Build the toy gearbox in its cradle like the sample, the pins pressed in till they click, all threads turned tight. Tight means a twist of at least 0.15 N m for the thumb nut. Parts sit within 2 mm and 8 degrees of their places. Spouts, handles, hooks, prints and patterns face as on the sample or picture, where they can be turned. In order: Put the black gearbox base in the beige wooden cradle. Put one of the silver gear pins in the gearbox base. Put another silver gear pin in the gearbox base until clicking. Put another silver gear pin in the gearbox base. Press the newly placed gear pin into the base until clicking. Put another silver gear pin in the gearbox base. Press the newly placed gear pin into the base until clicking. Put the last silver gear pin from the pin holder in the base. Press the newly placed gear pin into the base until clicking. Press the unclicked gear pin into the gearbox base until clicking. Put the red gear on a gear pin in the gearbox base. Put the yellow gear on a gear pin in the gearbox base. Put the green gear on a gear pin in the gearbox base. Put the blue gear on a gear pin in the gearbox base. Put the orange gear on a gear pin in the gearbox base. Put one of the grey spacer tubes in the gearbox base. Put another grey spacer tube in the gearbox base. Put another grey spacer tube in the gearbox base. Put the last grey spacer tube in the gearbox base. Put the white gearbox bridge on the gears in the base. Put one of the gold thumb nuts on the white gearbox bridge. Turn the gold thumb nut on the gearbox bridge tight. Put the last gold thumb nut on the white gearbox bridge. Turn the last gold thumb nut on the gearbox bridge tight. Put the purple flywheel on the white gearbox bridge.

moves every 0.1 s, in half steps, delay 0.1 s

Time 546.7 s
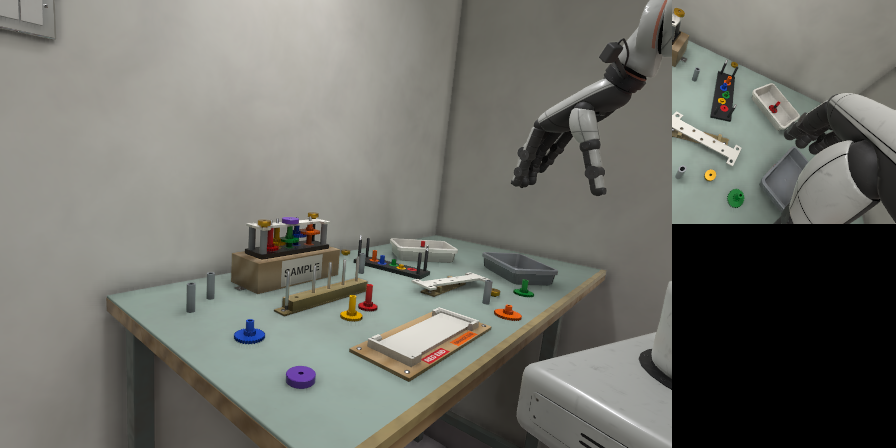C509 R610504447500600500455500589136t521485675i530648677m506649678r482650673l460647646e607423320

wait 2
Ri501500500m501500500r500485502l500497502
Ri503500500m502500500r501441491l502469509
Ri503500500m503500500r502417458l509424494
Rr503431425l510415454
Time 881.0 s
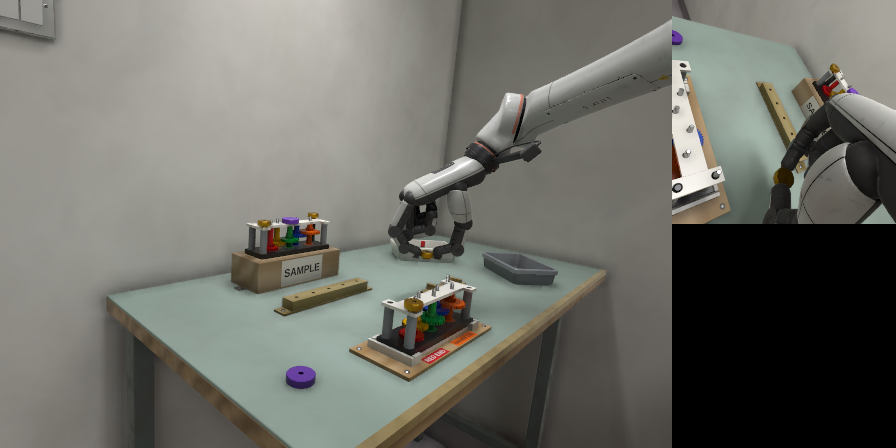C509 R547542426500600502400499501008t525545654i526586656m509563591r485560582l469559574e615460333

R518482440494470499500
R516492454494476499500
R510504470496484498500
R507516481
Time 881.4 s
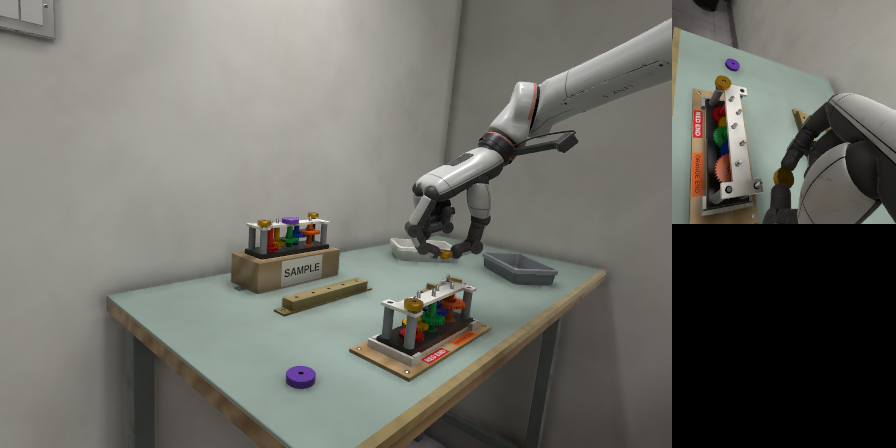C509 R551539413499600501402500479008t525545654i526586656m509563591r485560582l469559574e617459327

R504520491
R504512497
hold
R501498498
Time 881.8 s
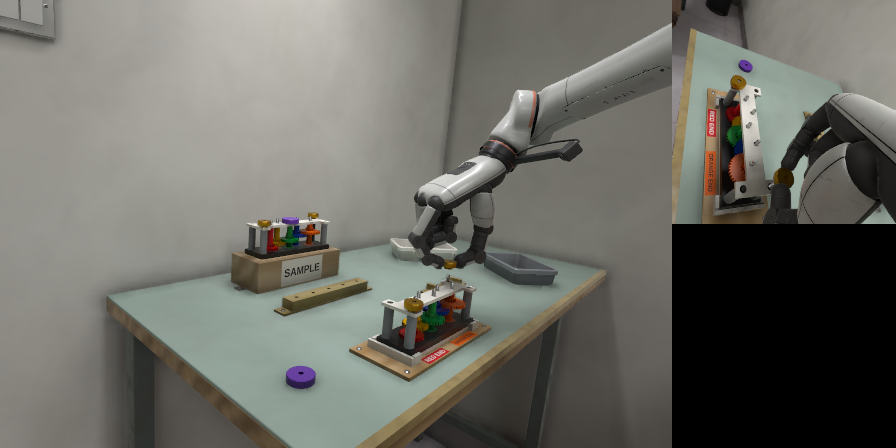C509 R551542411500600500403500476008t525545654i526586656m509563591r485560582l469559574e617458327

hold
R501498498500498500500
hold
R503500499
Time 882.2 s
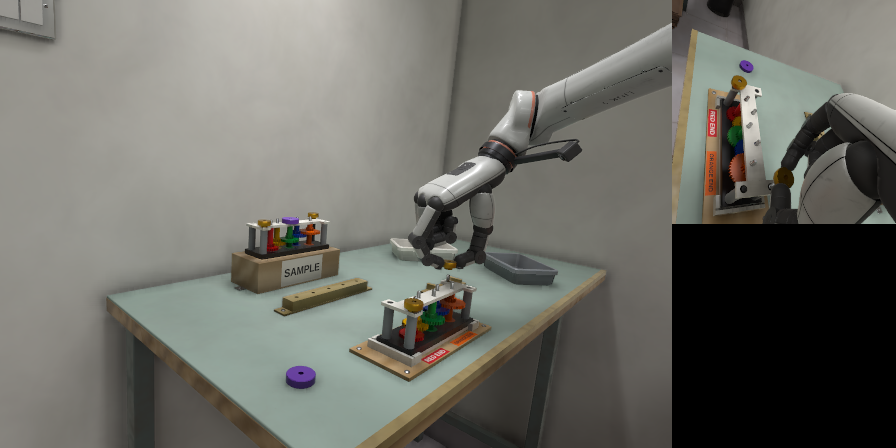C509 R551542410500600500403500475008t525545654i526586656m509563591r485560582l469559574e616459328

R506504501
R507506499
R505506498
R503506499
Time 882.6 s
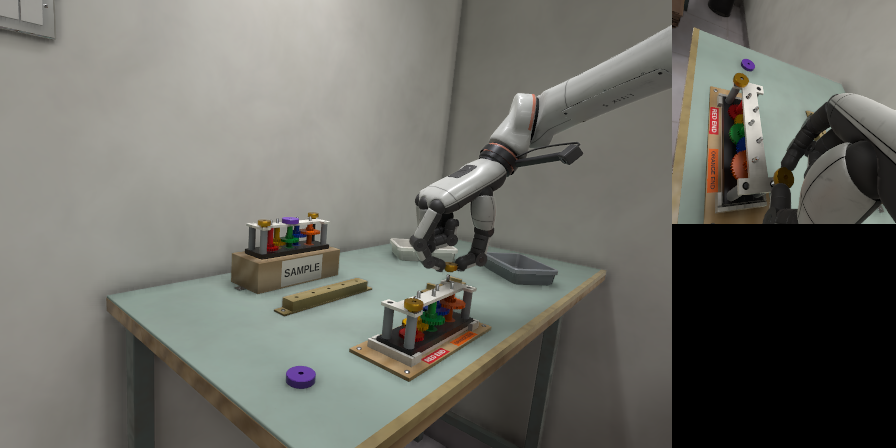C509 R552544411500600500403500475008t525545654i526586656m509563591r485560582l469559574e616459328

R502506501
R500506500
R501506498
R501506498
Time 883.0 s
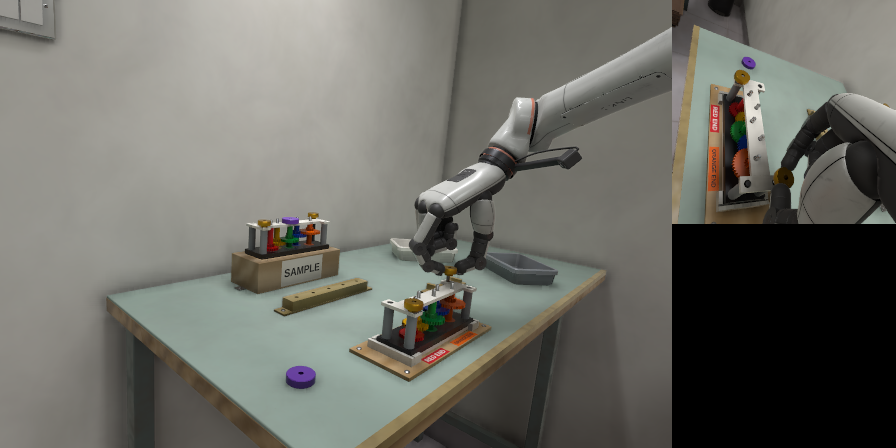C509 R552545411500600500403500475008t525545654i526586656m509563591r485560582l469559574e616459328

R503506499
R503504499
hold
hold
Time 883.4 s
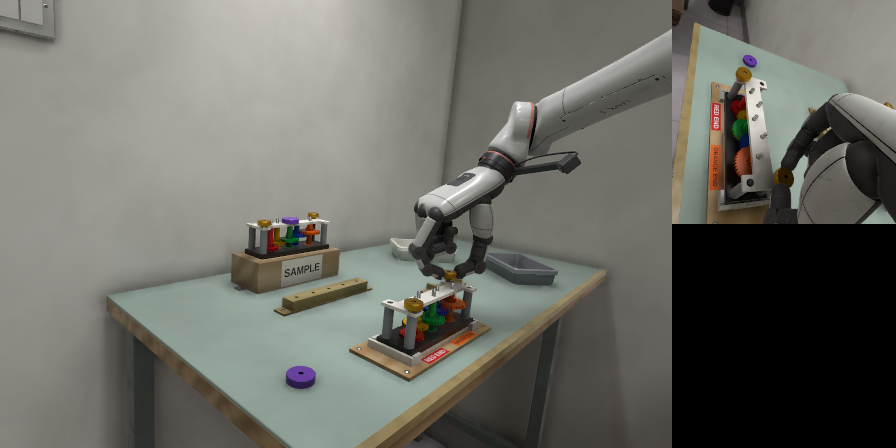C509 R552547411500600500403500475008t525545654i526586656m509563591r485560582l469559574e616459329

Rt501505499i501495499
Rt500500499i500500499m500500502r500500502l500500502
Rt500495500i500505500m500500504r500499503l500499503
Rt497495500i502504500m500500504r500499504
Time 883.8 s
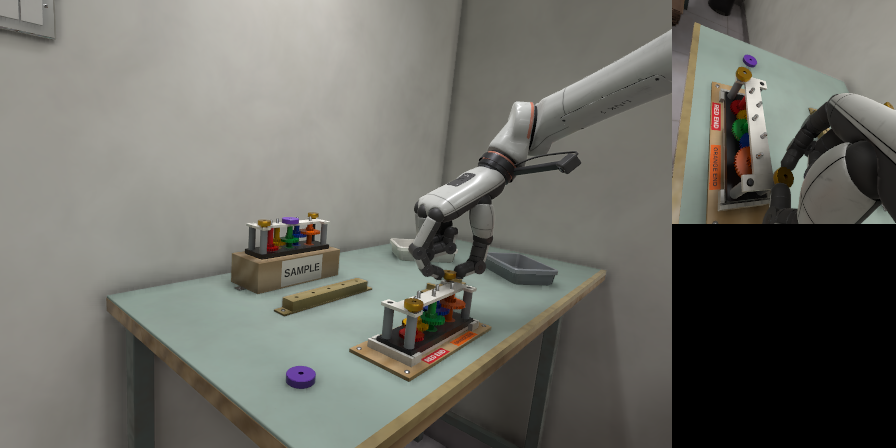C509 R552547411500600500403500475009t525545654i526587657m509563592r486560583l469559576e616459329

Rt492498500i507502500m500500504r500499503l501499503
Rt487503500i512497500m500500503r500500503
Rt487506500i513495500m500500503l501500502
Rt492506500i508494500r500500502
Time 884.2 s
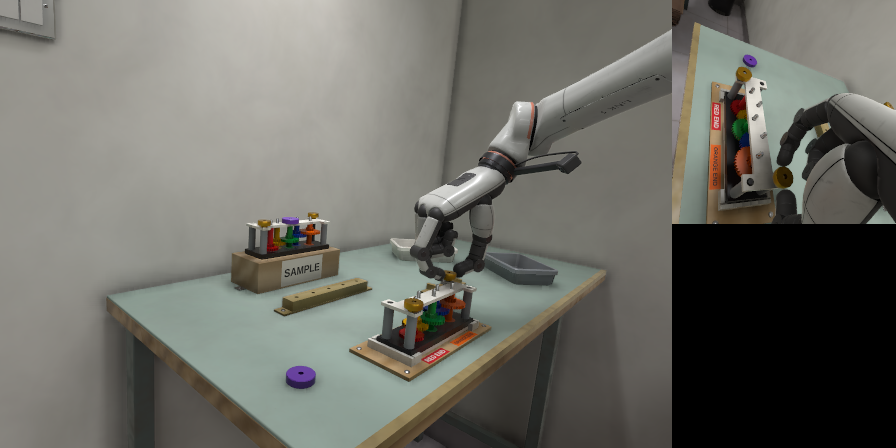C509 R552547411500600500403500475011t514543654i536588657m509563597r486559587l469558579e616459329

Rt498506500i501494499m500500502l501500501
Rt503507499i496493498r500500502l501500501
Rt505507499i496493498
Rt505504499i497496499m500500501l500500501
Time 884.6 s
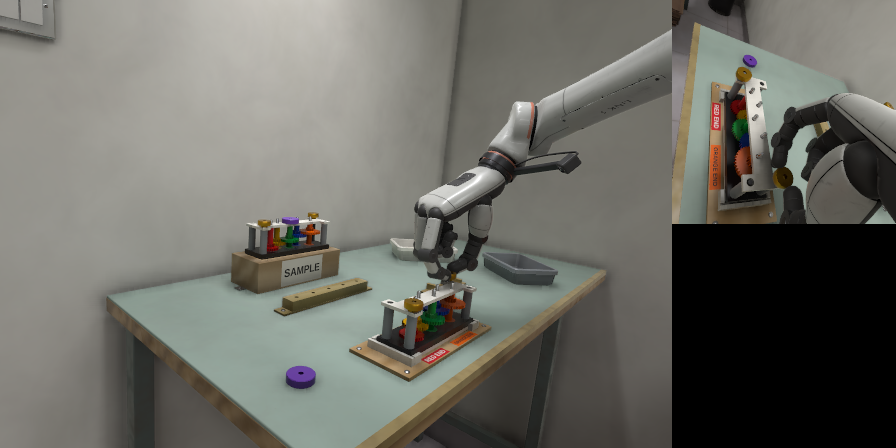C509 R552547411500600500403500475000t510551654i539581656m509563600r486559589l470558581e616459329

Rt505502499i497497498
Rt506501499i495498498
Rt507500499i494498498
Rt508501499i493498498m500500501r500500501
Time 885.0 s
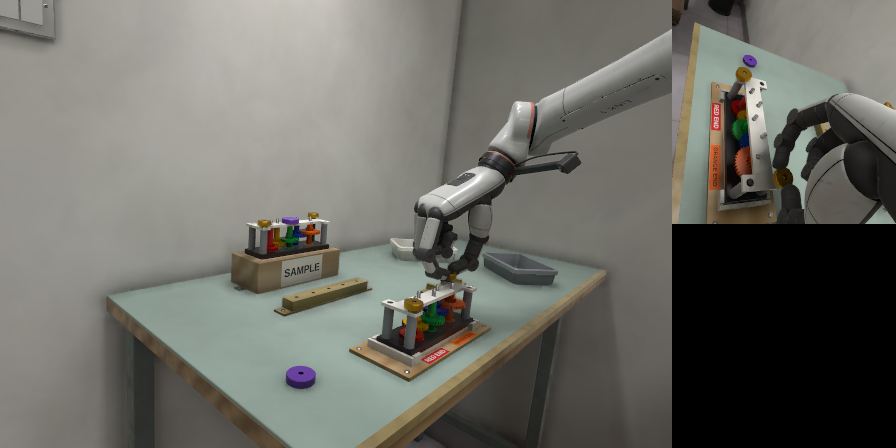C509 R552547411500600500403500475002t514550654i536583657m509563600r486559590l469558581e616459329

Rt509501498i493497498l501500501
Rt509502498i494497498
Rt508503498i496496498
Rt506504498
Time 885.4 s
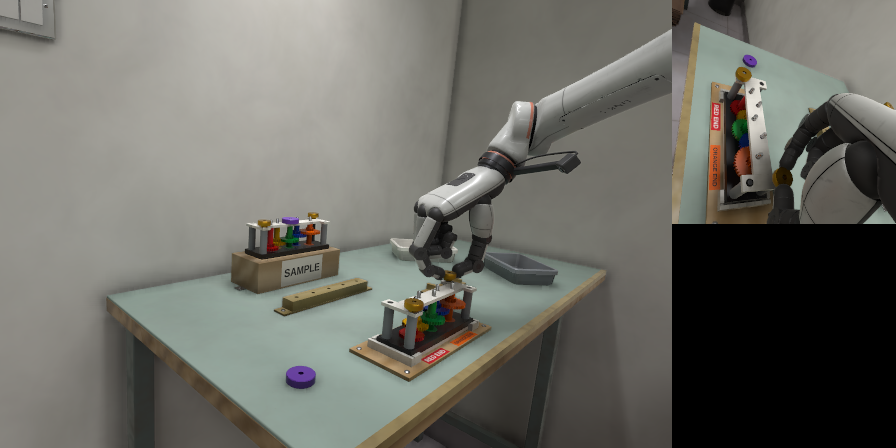C509 R552547411500600500403500475007t522546654i527586657m509563601r486559591l470558582e616459329

Rt503498500i499501500
Rt502495500i499504500
Rt500495500i499504499
Rt494497500i504502499
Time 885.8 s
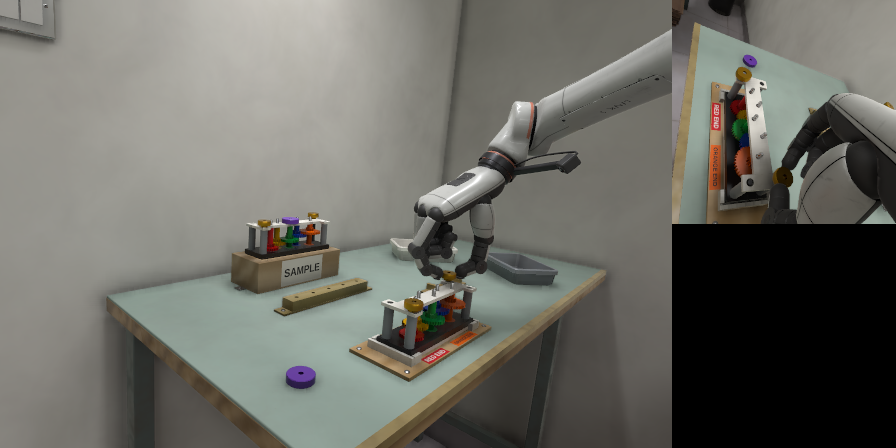C509 R552547411500600500403500475012t526543654i525589657m509563601r486559591l470558582e616459329

Rt488501500i511499500
Rt485505500i515496500
Rt488507500i511494500
Rt495507500i504494500
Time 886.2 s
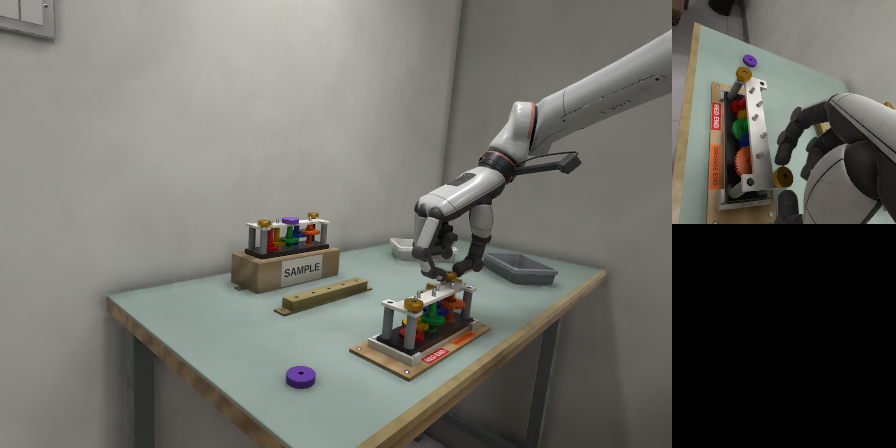C509 R552547411500600500403500475010t512544654i538587656m509563601r486559591l470558582e616459329

Rt501507500i498493499
Rt505507499i496493498
Rt505504499
Ri497496498
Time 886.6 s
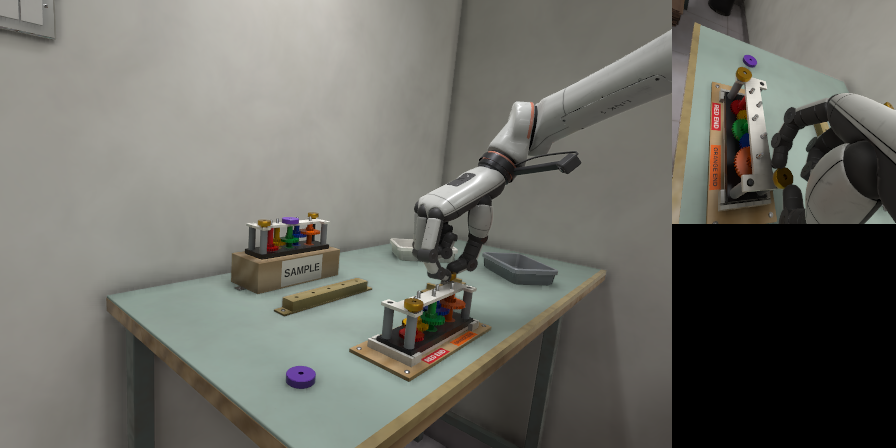C509 R552547411500600500403500475000t511551654i539581656m509563601r486559591l470558582e616459329

Rt505501499i496497498
Rt506501499i494498498
Rt508500499i493498498
Rt509501499i493498498
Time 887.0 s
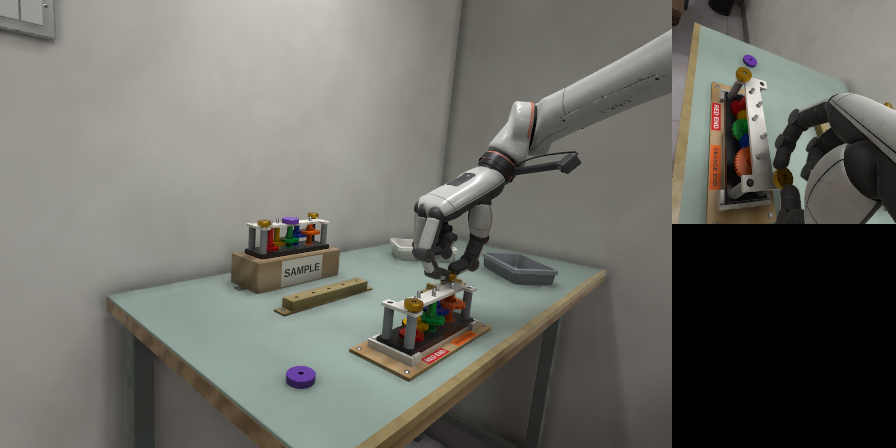C509 R552547411500600500403500475003t514549654i535584657m509563601r486559591l470558582e616459329

Rt510502498i494497498
Rt509503498i495496498
Rt507504498
Rt504499500i498500500
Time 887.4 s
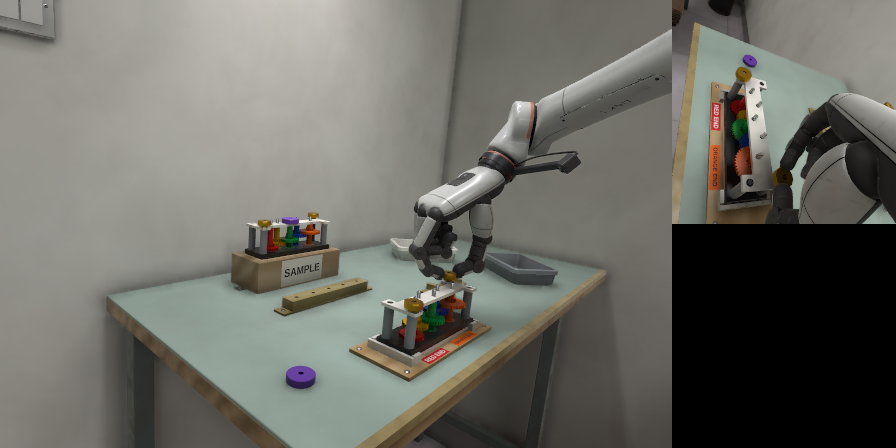C509 R552547411500600500403500475007t524546654i526586657m509563601r486559591l470558582e616459329

Rt502496500i499503499
Rt501495500i499504499
Rt497496500i502503499
Rt490499500i508500500
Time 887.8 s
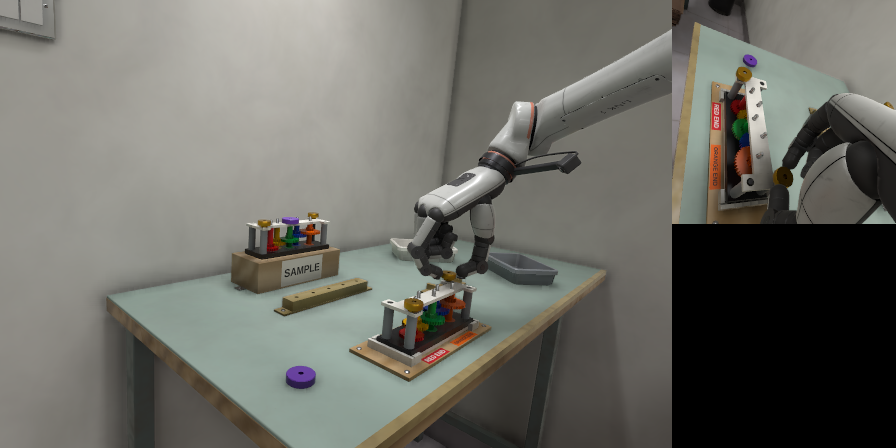C509 R552547411500600500403500475013t526542654i525590656m509563601r486559591l470558582e616459329

Rt485503500i513497500
Rt486506500i514494500
Rt492507500i507494500
Rt499507500i500493500
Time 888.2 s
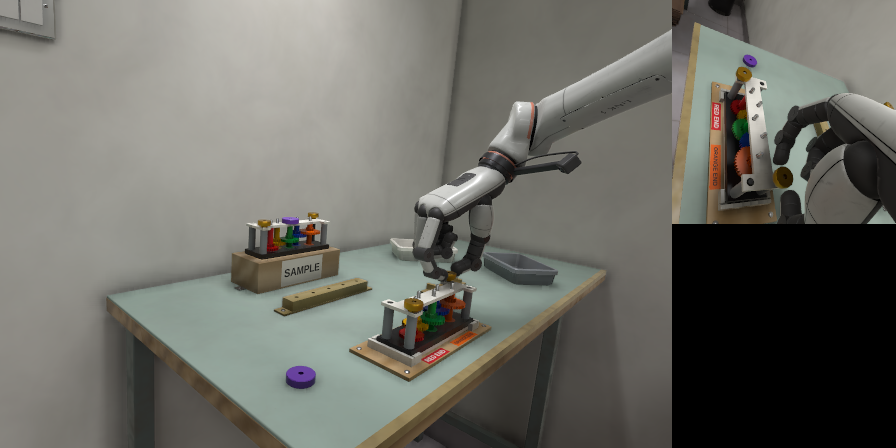C509 R552547411500600500403500475008t510545654i540586656m509563601r486559591l470558582e616459329

Rt504507500i496493499
Rt505506499i496494498
Rt505503499i497496498
Rt505502499i497497498
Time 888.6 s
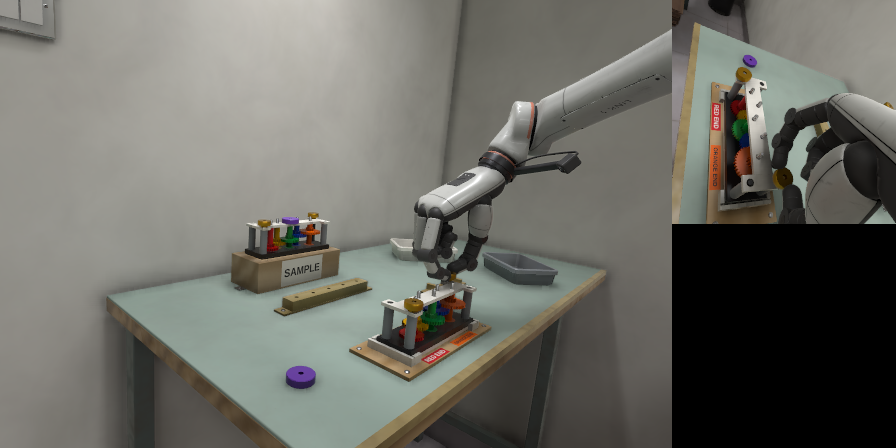C509 R552547411500600500403500475000t511551654i538581657m509563601r486559591l470558582e616459329

Rt506501499i495498498
Rt507501499i494498498
Rt509501499i494498498
Rt509501499i493497498
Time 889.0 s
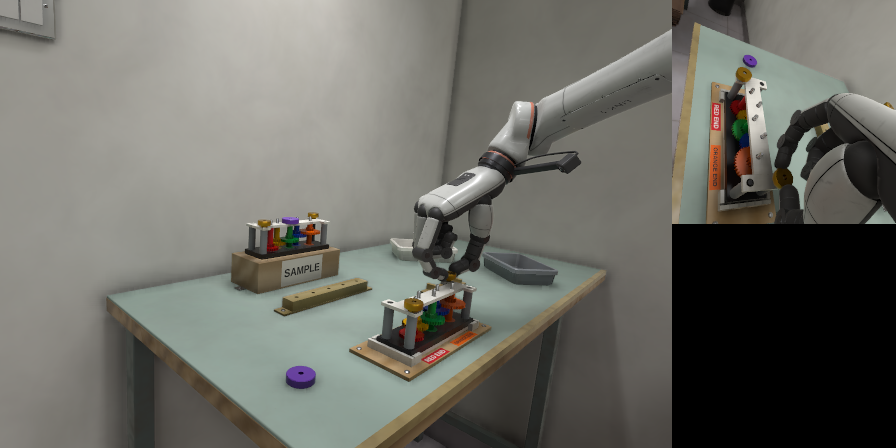C509 R552547411500600500403500475004t515549654i533584657m509563601r486559591l470558582e616459329

Rt509502498i494496497
Rt508503498i496495498
Rt506504498
Rt503497500i499502500
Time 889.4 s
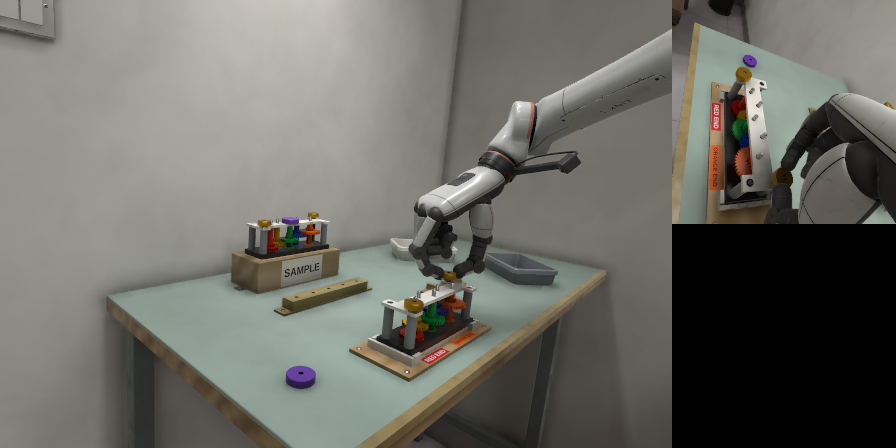C509 R552547411500600500403500475007t524546654i526586657m509563601r486559591l470558582e616459329

Rt502495500i499504499
R503500499t499495500i500504499
Rt493497500i506502499
Rt487502500i512498500
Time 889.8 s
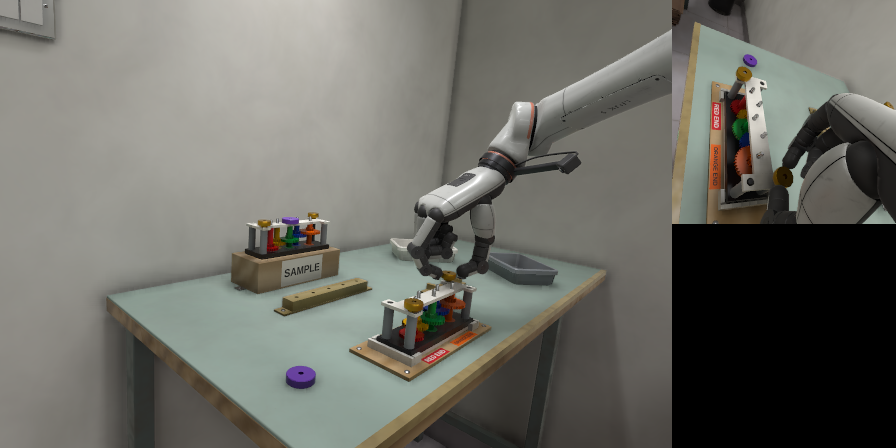C509 R552547411500600500403500475014t526541654i525590656m509563601r486559591l470558582e616459329

Rt485505500i514495500
Rt489507500i510494500
Rt496506500i503494500
Rt502507500i497493499
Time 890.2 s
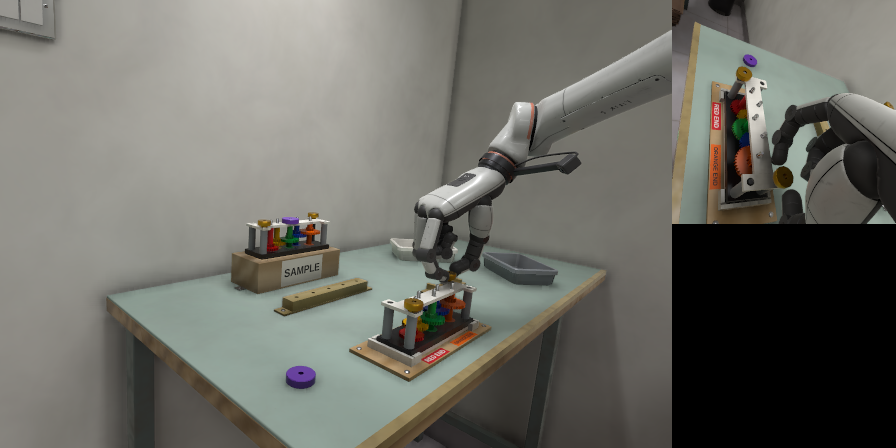C509 R552547411500600500403500475006t509547654i541585656m509563601r486559591l470558582e616459329

Rt504507499i495493498
Rt505504499
Rt505502499i497497498
Rt506501499i496497498
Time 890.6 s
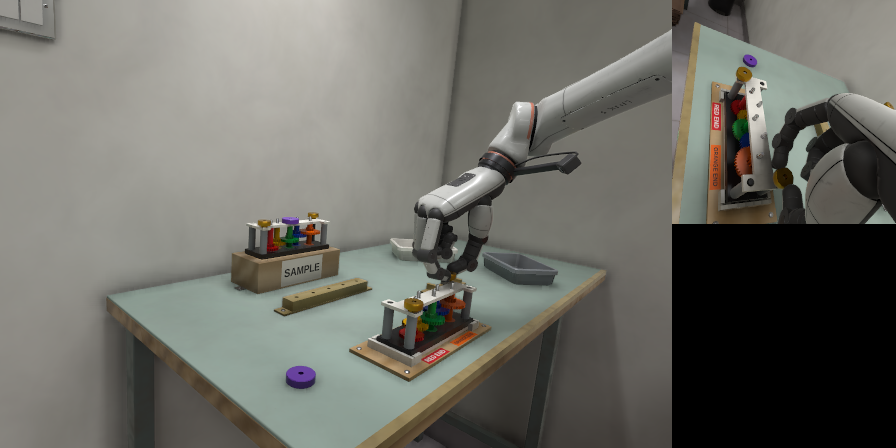C509 R552547411500600500403500475000t512551654i538582656m509563601r486559591l470558582e616459329

Rt507501499i495498498
Rt508501499i494498498
Rt509502499i493498498
Rt509502498i493497498
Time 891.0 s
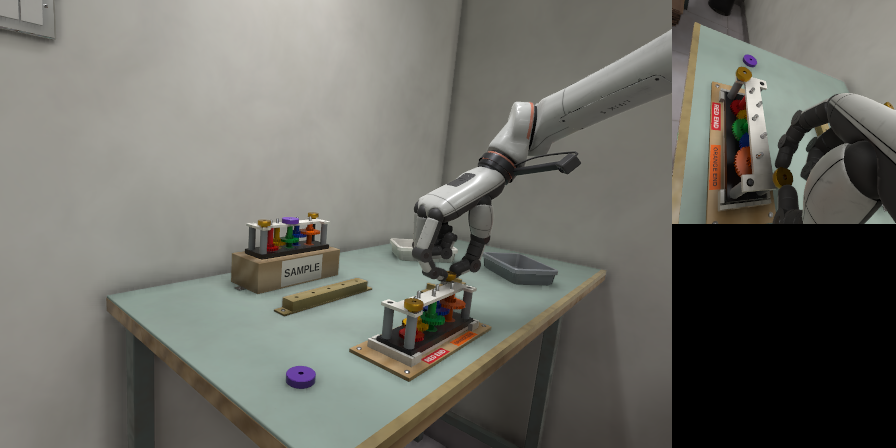C509 R552547411500600500403500475005t517548654i532585657m509563601r486559591l470558582e616459329

Rt509503498i495496498
hold
Rt503499500i498500500
Rt502496500i499504500
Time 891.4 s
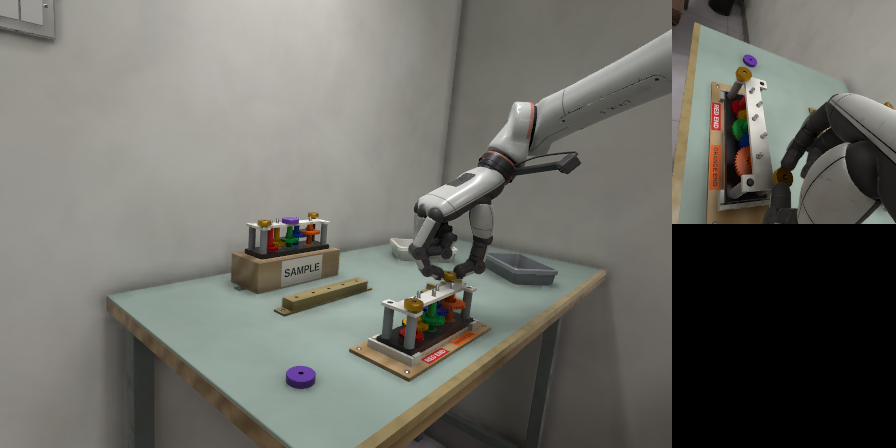C509 R552547411500600500403500475007t525546654i526587657m509563601r486559591l470558582e616459329

Rt500495500
Rt496496500i504503499
Rt489500500i509499499
Rt485504500i514496500
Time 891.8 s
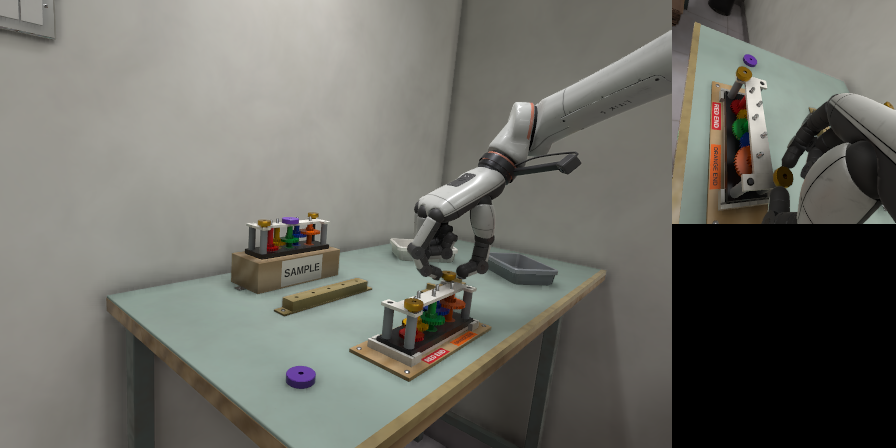C509 R552547411500600500403500475014t524541654i527591656m509563601r486559591l470558582e616459329

Rt486506500i512494500
Rt494506500i506494500
Rt500507500i499493499
Rt505508499i496493498
